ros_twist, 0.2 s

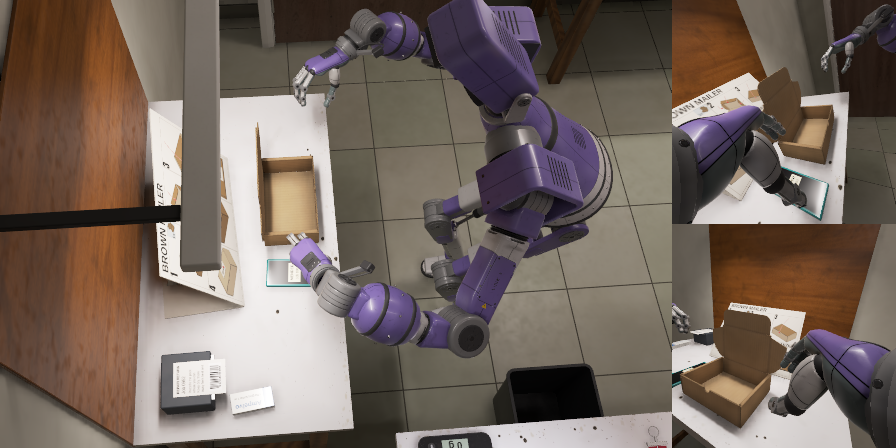R 481 -189 175, 25 57 -79, 92 12 38, 50, tips 15 16 124, 21 80 125, 4 80 125, -12 80 122. L 513 224 164, -8 -34 -94, -63 75 -21, 91, tips 15 6 124, 24 -100 125, 6 -100 125, -10 -40 66. Base. Camera 554 836 1614, -6 -43 -90, -100 8 3

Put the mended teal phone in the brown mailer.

right_twist: {linear: {x: 0.002, y: 0.000, z: -0.003}, angular: {x: 0.00, y: 0.00, z: 0.00}}
right_gripper: {position: 0.046}
right_thumb: {thumb_x: 0.000, thumb_y: -0.019, thumb_z: 0.005}
right_index: {index_x: 0.000, index_y: 0.007, index_z: 0.004}
right_middle: {middle_x: 0.000, middle_y: -0.004, middle_z: 0.004}
right_ring: {ring_x: 0.000, ring_y: 0.000, ring_z: 0.000}
left_twist: {linear: {x: 0.030, y: -0.022, z: -0.071}, angular: {x: 0.26, y: -0.17, z: -0.66}}
left_gripper: {position: 0.089}
left_thumb: {thumb_x: 0.000, thumb_y: -0.005, thumb_z: 0.000}
left_index: {index_x: 0.000, index_y: 0.000, index_z: 0.000}
left_middle: {middle_x: 0.000, middle_y: 0.006, middle_z: 0.000}
left_ring: {ring_x: 0.000, ring_y: 0.000, ring_z: 0.000}
cmd_vel: {linear: {x: 0.000, y: 0.000}, angular: {z: 0.00}}
